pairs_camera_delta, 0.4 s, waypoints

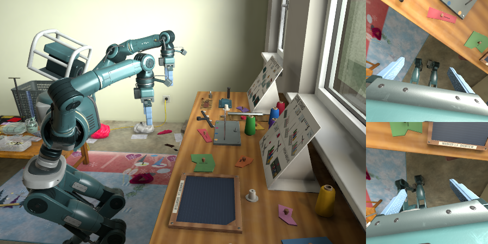R -135 -22 1179, 2 93 37, 19 36 -91, 110. L -71 -208 1531, 2 93 37, 19 36 -91, 110. Base. Camera 676, -2 -93 -37

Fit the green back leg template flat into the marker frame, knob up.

R: position x=+0 y=+0 z=+0 rotation rx=+0.0 ry=+0.0 rz=+0.1 | L: position x=+0 y=+0 z=+0 | base forward=+101 left=+61 turn_left=-2.0
